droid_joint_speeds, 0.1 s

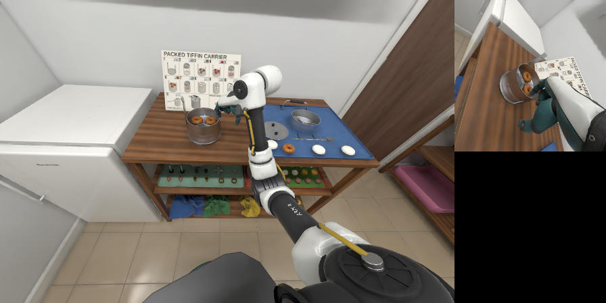R joints 51 17 112 32 -110 -25, 581 -271 157, 21 -16 -96, 80 60 7, 41, tips 15 8 124, 15 85 125, 7 43 74, -10 40 66, -22 39 59. Torso joints 233. Base. Head -25 40. Camera 136 -39 507, 60 -32 -73, -42 -91 6

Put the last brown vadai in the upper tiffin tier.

[-0.22, 0.78, 0.08, 1.38, 0.19, 0.07, 0.58, 0.000, 0.000, 0.000, 0.000, 0.000, 0.000, 0.000, 0.000, 0.000, 0.000, 0.000, 0.000, 0.000, 0.000, 0.000, 0.000, 0.000, 0.000, 0.00, 0.00, 0.00]
